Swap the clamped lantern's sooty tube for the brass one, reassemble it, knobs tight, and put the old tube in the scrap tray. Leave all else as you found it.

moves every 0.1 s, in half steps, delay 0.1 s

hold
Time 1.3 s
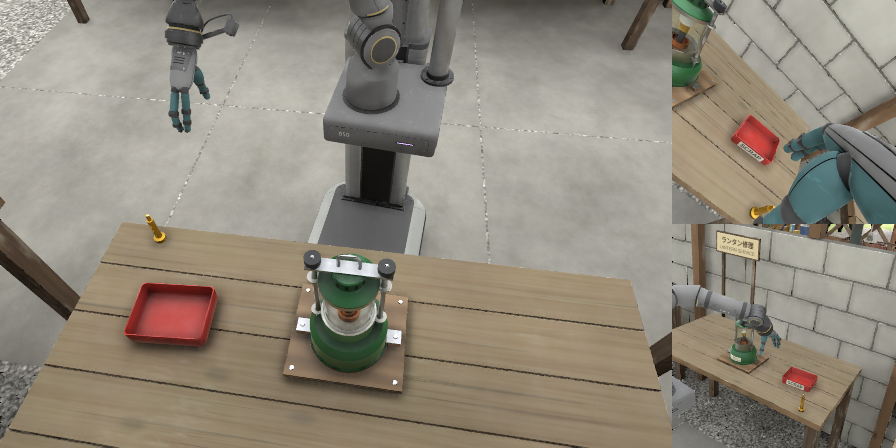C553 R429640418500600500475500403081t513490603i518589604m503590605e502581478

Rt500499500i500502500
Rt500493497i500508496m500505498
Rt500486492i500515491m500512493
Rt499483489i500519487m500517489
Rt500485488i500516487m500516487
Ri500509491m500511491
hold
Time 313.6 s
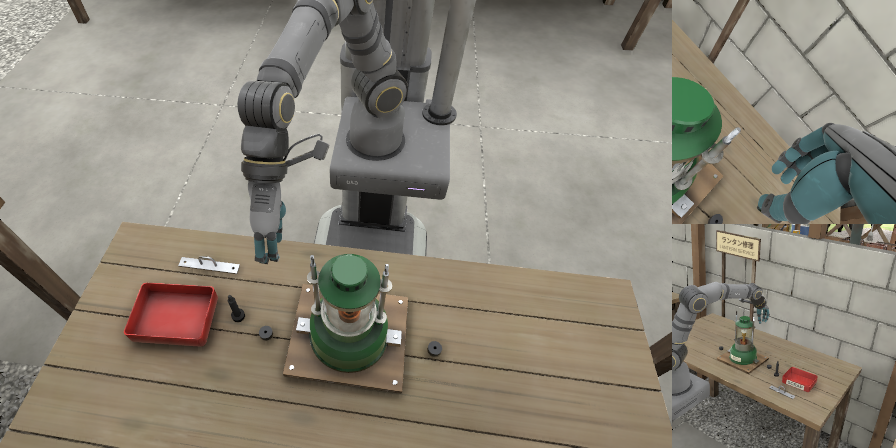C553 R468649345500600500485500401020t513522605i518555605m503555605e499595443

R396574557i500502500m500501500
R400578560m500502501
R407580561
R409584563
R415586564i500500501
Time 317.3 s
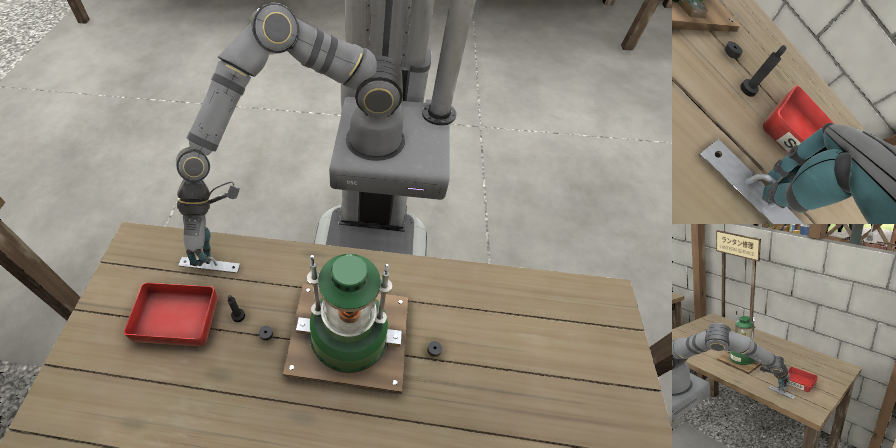C553 R423711379500600501485501401001t513530605i518544606m503544606e466620454

hold
Ri500493498m500498499
Rm500497499
hold
hold
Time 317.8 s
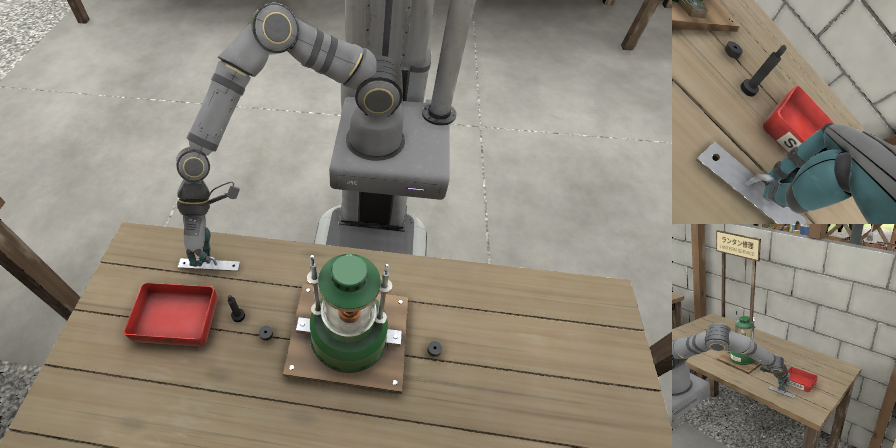C553 R423711379500600501485501401000t513532605i519543606m503545605e466620454

R502476500
R502448498
R503412495
R505384491
R512368486e547442505
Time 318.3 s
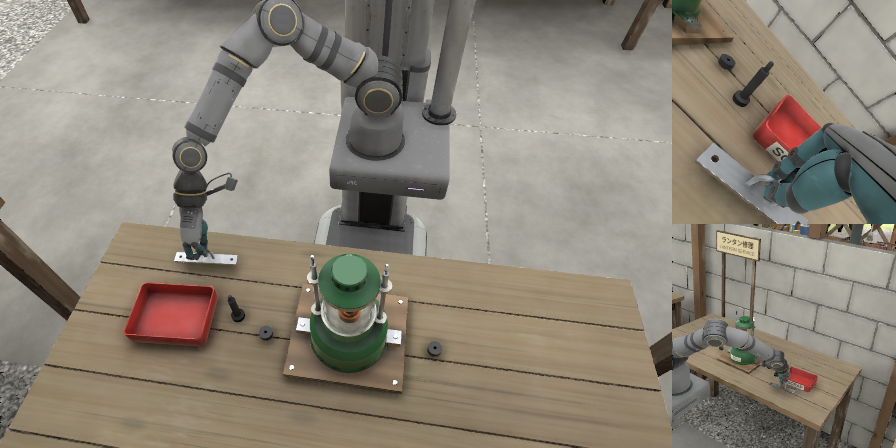C553 R423701378500600501485501401000t513532605i519543606m503545605e469616455

R519360479e551444500
R526362472500500500500
R532366462
R543372453
R552376447
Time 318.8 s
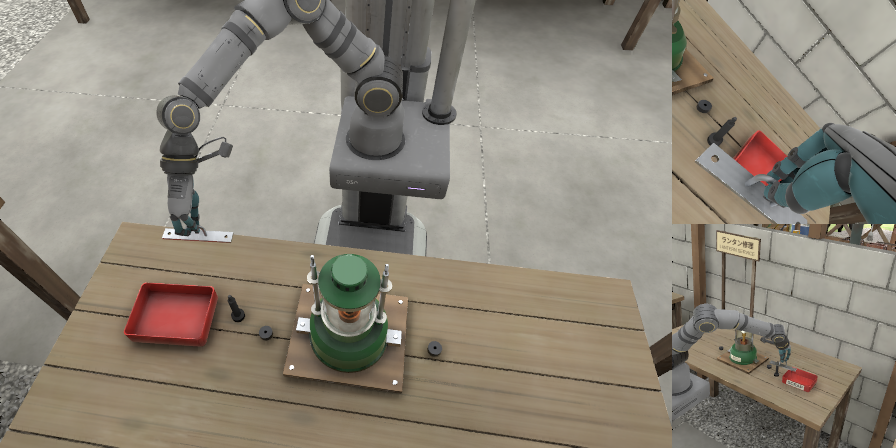C553 R429670372500600500484500401000t513532605i519543606m503545605e482603453

R564384441
R571392436
R580402433
R586410432
R596418432
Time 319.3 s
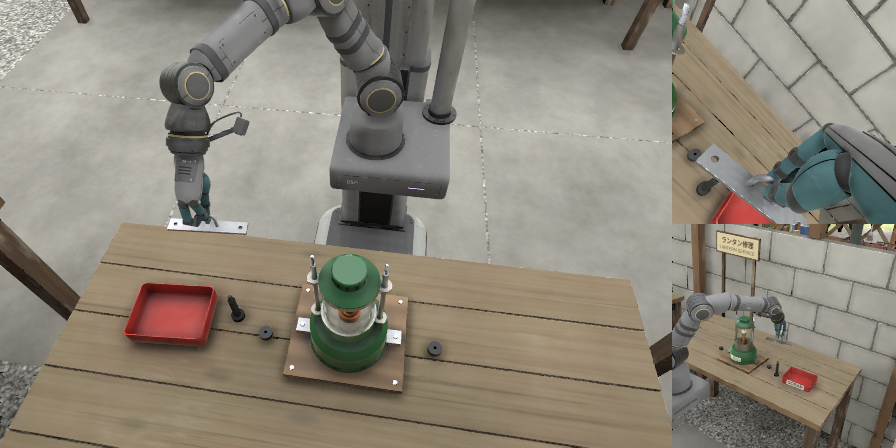C553 R444647359500600501484501401000t513532605i519543606m503545605e492597447

R603428433
R611438434
R618446437
R622456440500498500500
R627464445
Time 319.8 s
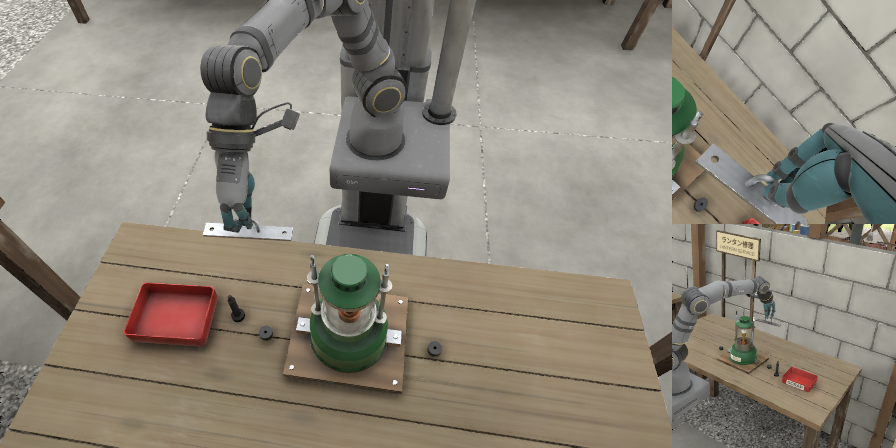C553 R468634345500600501485501401000t513532605i519543606m503545605e501594442

R632474453
R633484459
R628496465500500498500
R615506474
R584518483
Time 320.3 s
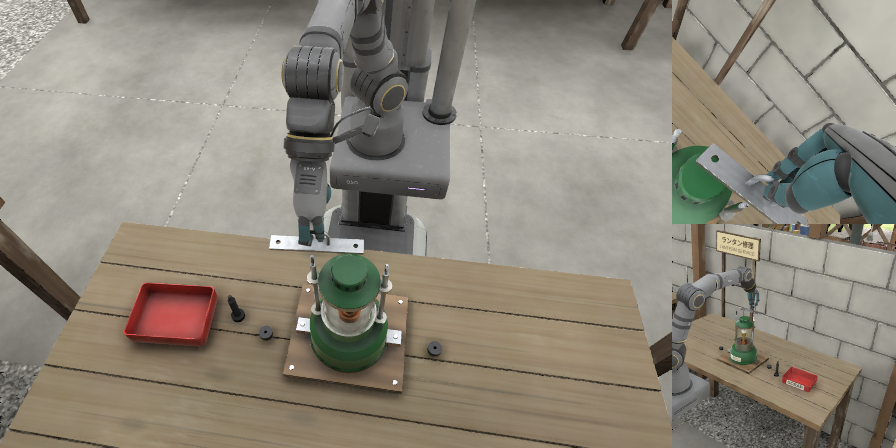C553 R495632337500600501485501401000t513532605i519543606m503545605e508593439

R551524492
R524518496
R508510499t502509498
hold
hold
